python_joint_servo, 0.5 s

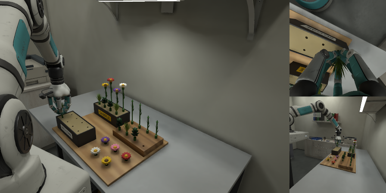R joints -42 53 76 1 53 -2, 530 430 115, -4 -2 -100, 72 69 -4, 7, tips 0 -11 146, 12 -3 147, 7 11 147, -6 9 147, -10 -2 147. Torso joints 748. Camera -31 -311 589, 82 40 -41, 46 -89 4
arm.servo_j([-0.736, 0.931, 1.325, 0.010, 0.926, -0.037])
arm.gripper.move(0.007)
arm.move_thumb(0.000, -0.011, 0.146)
arm.move_index(0.012, -0.003, 0.147)
arm.move_middle(0.007, 0.011, 0.147)
arm.move_ring(-0.006, 0.009, 0.147)
arm.move_little(-0.010, -0.002, 0.147)
torso.move(0.748)

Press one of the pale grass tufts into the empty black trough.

arm.servo_j([-0.737, 0.971, 1.322, 0.011, 0.888, -0.037])
arm.gripper.move(0.006)
arm.move_thumb(-0.002, 0.008, 0.133)
arm.move_index(-0.012, 0.005, 0.130)
arm.move_middle(-0.009, -0.013, 0.126)
arm.move_ring(0.008, -0.009, 0.132)
arm.move_little(0.012, 0.005, 0.131)
